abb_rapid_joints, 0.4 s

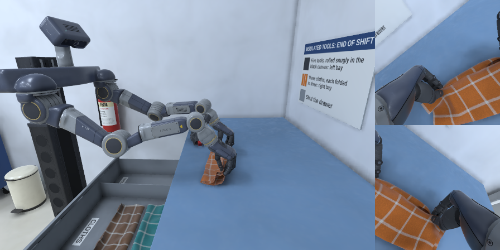R joints -6 66 -10 34 6 -64 13, 745 -91 869, -2 8 -100, 100 1 -2, 0, tips 15 36 124, 21 49 125, 4 50 126, -13 47 122, -28 49 110. L joints 4 69 -39 36 28 -62 23, 745 106 869, -1 -9 -100, -100 -3 2, 0, tips 15 -38 125, 22 -52 126, 4 -53 126, -13 -47 122, -28 -49 110. Torso joints 526. Base. Camera 742 -814 1282, -19 94 -30, 98 18 -4
T_ROB_R: MoveAbsJ [-5.8,66.1,-10.1,34.3,6.3,-63.6,13.2], vmax, fine, tool0;
T_ROB_R: g_MoveTo 0.0;
T_ROB_R: Set_thumb [15.4,36.0,124.5];
T_ROB_R: Set_index [20.9,49.0,125.2];
T_ROB_R: Set_middle [4.2,49.9,126.0];
T_ROB_R: Set_ring [-12.7,47.0,121.9];
T_ROB_R: Set_little [-27.8,48.7,109.5];
T_ROB_L: MoveAbsJ [3.6,68.9,-39.5,35.6,27.9,-61.7,23.4], vmax, fine, tool0;
T_ROB_L: g_MoveTo 0.0;
T_ROB_L: Set_thumb [15.3,-38.4,124.8];
T_ROB_L: Set_index [21.6,-52.5,126.1];
T_ROB_L: Set_middle [4.3,-52.6,126.1];
T_ROB_L: Set_ring [-12.7,-47.0,121.9];
T_ROB_L: Set_little [-27.7,-48.9,109.5];
Set_torso [526.1];
Set_base [0.0,0.0,0.0];

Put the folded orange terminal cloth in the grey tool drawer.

T_ROB_R: MoveAbsJ [-5.5,65.0,-10.1,40.6,6.1,-68.9,13.6], vmax, fine, tool0;
T_ROB_R: Set_thumb [16.3,53.5,118.1];
T_ROB_R: Set_index [19.9,40.0,121.8];
T_ROB_R: Set_middle [4.6,45.1,123.5];
T_ROB_R: Set_ring [-12.7,47.8,121.9];
T_ROB_R: Set_little [-27.8,48.6,109.5];
T_ROB_L: MoveAbsJ [5.3,68.3,-39.4,42.0,27.3,-66.7,24.8], vmax, fine, tool0;
T_ROB_L: Set_thumb [17.0,-56.5,118.1];
T_ROB_L: Set_index [20.4,-42.6,122.5];
T_ROB_L: Set_middle [4.6,-47.3,123.7];
T_ROB_L: Set_ring [-12.7,-46.9,121.8];
T_ROB_L: Set_little [-27.7,-49.3,109.5];
